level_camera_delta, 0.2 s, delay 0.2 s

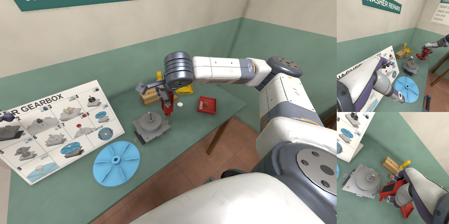R -16 368 388, 9 100 3, -44 2 90, 36, tips 15 21 124, 20 72 125, 4 72 125, -12 71 121, -28 68 109. L -448 272 169, 74 68 3, -3 7 -100, 96, tips 15 12 123, 21 -104 125, 4 -106 125, -13 -107 122, -28 -104 102. Base. Head -28 48. Camera 600, 0 74 67, 100 0 0

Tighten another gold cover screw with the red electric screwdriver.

R501509499500500500485t500533489i500481495m500492497r500494499l500501500 L500500500t500500500i500499499 B500500500 E501500
